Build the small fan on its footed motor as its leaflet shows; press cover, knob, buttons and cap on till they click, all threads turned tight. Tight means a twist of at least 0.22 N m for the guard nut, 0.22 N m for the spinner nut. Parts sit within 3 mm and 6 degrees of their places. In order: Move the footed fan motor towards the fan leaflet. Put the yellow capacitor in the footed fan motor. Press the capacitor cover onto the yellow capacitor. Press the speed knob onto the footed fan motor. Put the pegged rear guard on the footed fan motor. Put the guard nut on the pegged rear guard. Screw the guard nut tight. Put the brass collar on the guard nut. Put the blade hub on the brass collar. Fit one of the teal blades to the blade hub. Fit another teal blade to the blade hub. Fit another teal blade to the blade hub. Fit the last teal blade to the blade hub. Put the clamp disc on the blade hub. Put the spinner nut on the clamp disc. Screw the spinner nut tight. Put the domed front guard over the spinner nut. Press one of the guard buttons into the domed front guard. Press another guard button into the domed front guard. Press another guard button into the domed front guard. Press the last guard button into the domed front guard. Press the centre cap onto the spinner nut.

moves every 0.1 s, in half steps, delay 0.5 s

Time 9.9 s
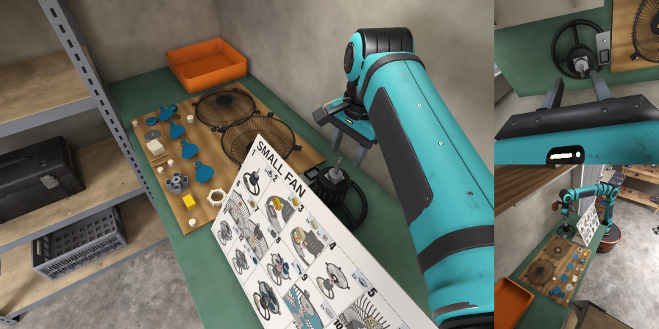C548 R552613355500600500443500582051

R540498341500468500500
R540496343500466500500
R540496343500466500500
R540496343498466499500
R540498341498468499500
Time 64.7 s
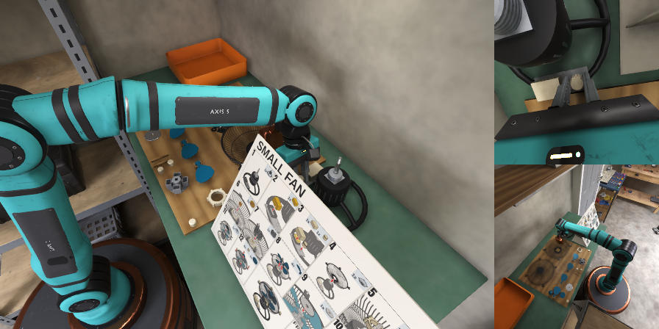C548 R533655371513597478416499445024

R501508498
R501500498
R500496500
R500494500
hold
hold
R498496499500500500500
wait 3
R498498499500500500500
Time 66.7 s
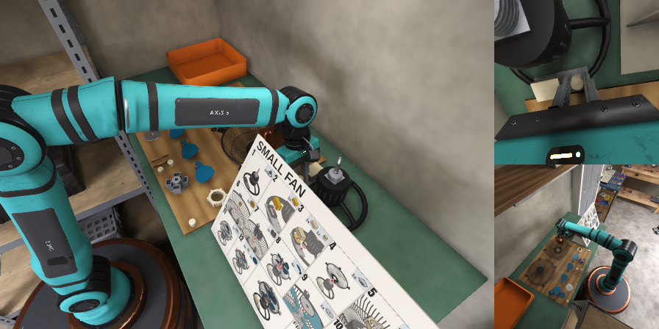C548 R533655371513597480416500445024

R498476499
R497458503
R485436514501500498500
R468430530506502495489
R439436554513504492500
R411448575520506490500
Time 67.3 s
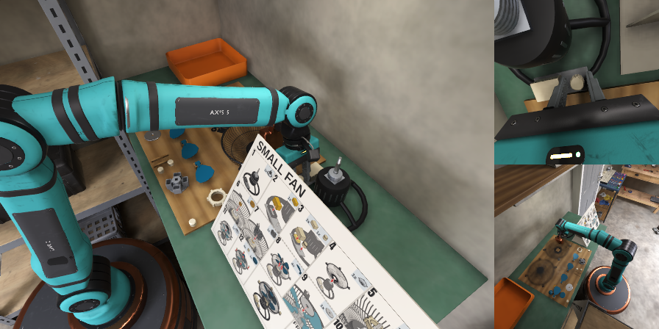C548 R533655371513597479416499445035

R389460591523506486500
R376466593526506485500
R362472584528506484500
R354476571530508484500
R345484552532508485500
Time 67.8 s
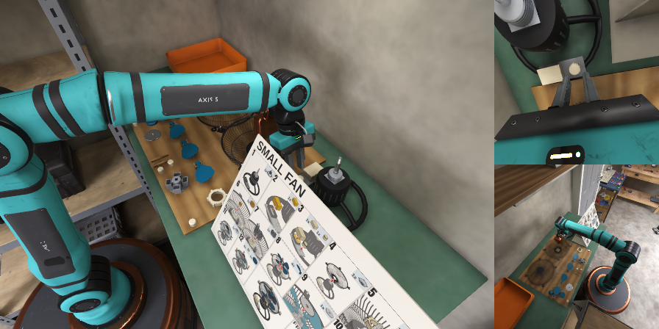C548 R528645376515597482416503446024

R342490534531508487500
R350500522531506487500
R367508515529506488500
R404520511521504492500
R441528508
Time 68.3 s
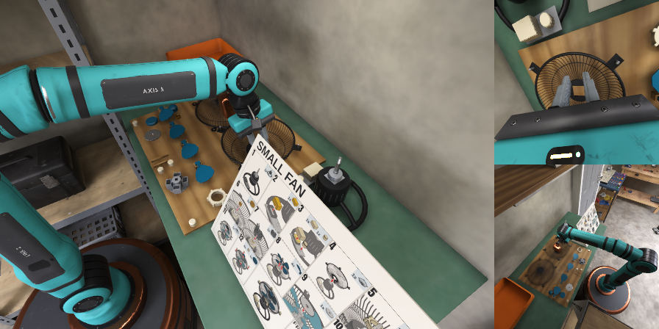C548 R503639393525597497414521453024

R473524504
hold
hold
R496500499
hold
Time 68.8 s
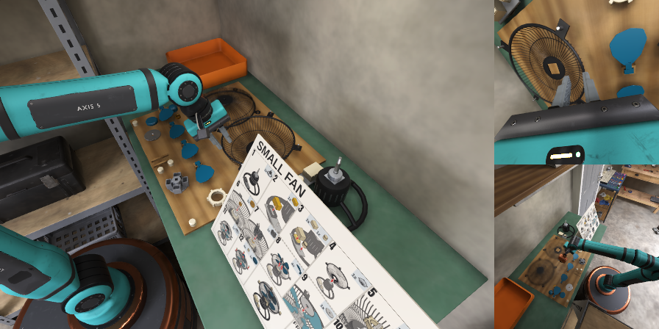C548 R478640397534593513415536462024

hold
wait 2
R499498497
hold
hold
R502510501
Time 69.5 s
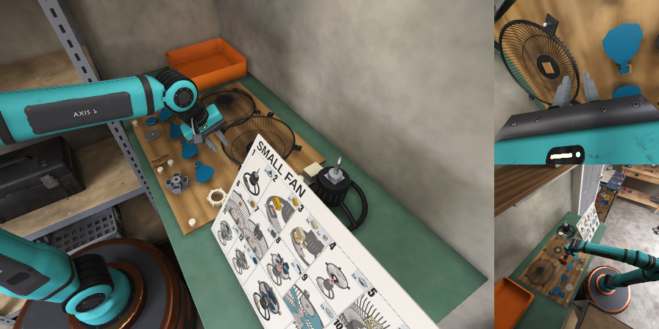C548 R476643398533593515415536462024

R506522502
R511538506
R515548507
R515546507
R513538506
R508524502
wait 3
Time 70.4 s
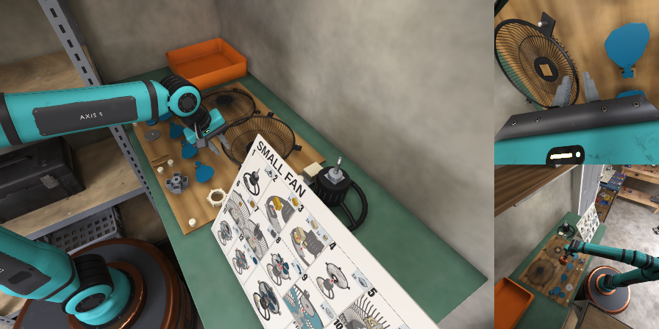C548 R477648398533593514415536462024

R500498500500500500476
hold
hold
hold
hold
